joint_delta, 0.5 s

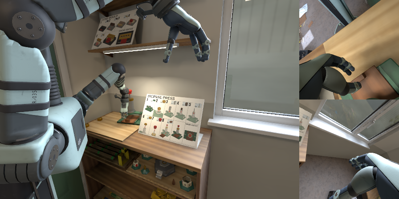R joints 170 11 35 62 74 -56 -52, 473 -208 511, 0 0 -100, 100 0 0, 81, tips 13 -10 103, 18 89 104, 3 90 105, -11 90 102. L joints 128 10 -69 104 -60 -35 -135, 328 504 97, 18 45 -88, 32 82 48, 26, tips 12 -19 105, 20 -58 105, 6 -58 105, -8 -34 55. Torso joints 664. Base. Camera 297 -560 507, 21 94 -26, 97 -23 -5

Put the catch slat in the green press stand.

R499500500500500500500500 L617567490552501451768501t500500500i500499500m500499500r500500500 B500500500
